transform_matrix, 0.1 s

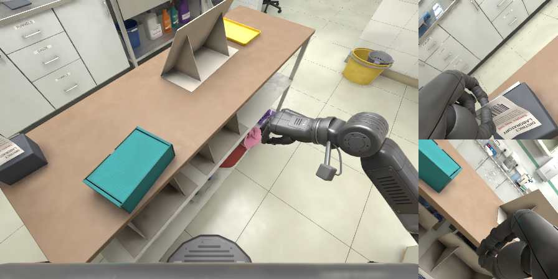R 383 -164 994, 28 19 -94, 50 81 31, 0, tips 15 42 124, 23 51 125, 6 50 125, -10 41 60, -22 41 55. L 370 634 1006, -1 0 -100, -72 -69 1, 0, tips 18 -47 104, 20 -58 108, 6 -45 63, -10 -42 56, -22 -42 51. Base. Head 0 55. Camera 63 2 1453, 57 0 -82, 0 -100 0
right matrix: -0.822 0.496 0.279 0.383 0.553 0.811 0.188 -0.164 -0.133 0.308 -0.942 0.994; gripper: 0.000; thumb: 0.015 0.042 0.124; index: 0.023 0.051 0.125; middle: 0.006 0.050 0.125; ring: -0.010 0.041 0.060; little: -0.022 0.041 0.055
left matrix: 0.694 -0.719 -0.012 0.370 -0.719 -0.694 -0.004 0.634 -0.005 0.012 -1.000 1.006; gripper: 0.000; thumb: 0.018 -0.047 0.104; index: 0.020 -0.058 0.108; middle: 0.006 -0.045 0.063; ring: -0.010 -0.042 0.056; little: -0.022 -0.042 0.051
base: 0.000 0.000 0.000
head: 0.000 0.960

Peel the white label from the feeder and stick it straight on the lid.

right matrix: -0.822 0.496 0.279 0.383 0.554 0.811 0.188 -0.164 -0.133 0.309 -0.942 0.994; thumb: 0.015 0.046 0.123; index: 0.023 0.049 0.125; middle: 0.006 0.049 0.125; ring: -0.010 0.041 0.059; little: -0.021 0.040 0.054
left matrix: 0.695 -0.714 0.084 0.353 -0.719 -0.690 0.082 0.617 0.000 -0.117 -0.993 1.021; thumb: 0.020 -0.060 0.095; index: 0.022 -0.041 0.096; middle: 0.007 -0.044 0.063; ring: -0.011 -0.042 0.057
